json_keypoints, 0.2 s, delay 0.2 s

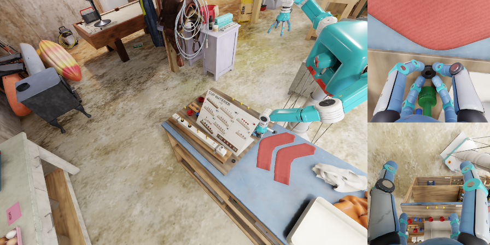R 309 -373 1256, 0 1 -100, 1 100 1, 126, tips 0 -73 123, 72 0 123, 0 72 123, -72 0 123. L 508 322 845, 1 0 -100, -11 99 0, 23, tips 0 18 123, 19 0 123, 0 -18 123, -18 0 123. Base. Camera 865 983 1849, 16 -61 -78, -99 -8 -14
{"right": {"points": [309.0, -374.3, 1376.0, 308.5, -446.3, 1255.4, 310.3, -300.2, 1256.7], "thumb": [0.0, -72.6, 123.2], "index": [72.4, 0.0, 123.3], "middle": [0.0, 72.4, 123.3], "ring": [-72.5, 0.0, 123.2]}, "left": {"points": [506.7, 322.1, 964.6, 505.2, 343.2, 844.6, 510.1, 300.4, 844.7], "thumb": [0.0, 18.3, 123.5], "index": [19.2, 0.0, 123.2], "middle": [0.0, -18.1, 123.5], "ring": [-17.6, 0.0, 123.5]}, "base": [0.0, 0.0, 0.000]}

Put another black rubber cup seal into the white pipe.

{"right": {"points": [309.6, -374.0, 1376.0, 309.0, -446.0, 1255.4, 310.8, -299.9, 1256.7], "thumb": [0.0, -72.5, 123.2], "index": [72.3, 0.0, 123.3], "middle": [0.0, 72.3, 123.3], "ring": [-72.3, 0.0, 123.3]}, "left": {"points": [506.0, 324.5, 975.9, 505.3, 336.9, 855.9, 508.1, 311.4, 856.0], "thumb": [0.0, 13.7, 121.2], "index": [12.5, 0.0, 120.4], "middle": [0.0, -11.0, 120.3], "ring": [-10.8, 0.0, 120.3]}, "base": [-0.1, 0.0, 0.000]}
